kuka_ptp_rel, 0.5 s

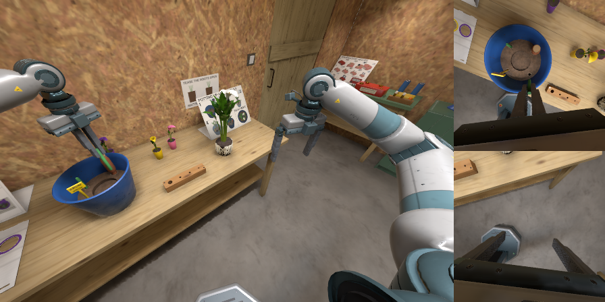R joints 70 59 -49 121 -86 115 -121, 490 -351 283, 0 0 -100, 0 -100 0, 128. L joints 100 49 -89 91 -83 98 -82, 642 342 305, 0 0 -100, 82 -57 -1, 10. Torso joints 724. Base. Camera 138 -20 676, 73 -17 -67, -23 -97 0

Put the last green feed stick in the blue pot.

L: PTP_REL {A1 -6.64, A2 0.99, A3 -1.45, A4 1.81, A5 -4.51, A6 -6.39, A7 0.33}
L: GRIP(0.0)
